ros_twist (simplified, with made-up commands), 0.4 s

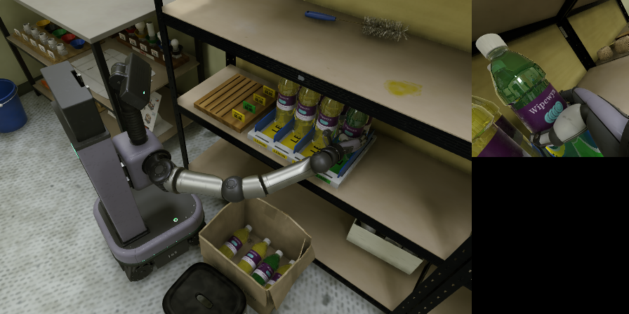R 663 -477 718, 75 66 -4, 66 -75 -1, 56, tips 12 5 105, 16 73 105, 3 75 105, -11 76 102. Base. Camera -167 -947 1521, 39 55 -74, 82 -58 0

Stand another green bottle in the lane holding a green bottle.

twist: {linear: {x: 0.000, y: 0.001, z: 0.003}, angular: {x: 0.00, y: 0.00, z: 0.00}}
gripper: {position: 0.065}
thumb: {thumb_x: -0.009, thumb_y: -0.065, thumb_z: 0.004}
index: {index_x: -0.001, index_y: 0.042, index_z: 0.002}
middle: {middle_x: -0.001, middle_y: 0.021, middle_z: 0.002}
ring: {ring_x: -0.003, ring_y: 0.019, ring_z: 0.000}
cmd_vel: {linear: {x: 0.000, y: 0.000}, angular: {z: 0.000}}
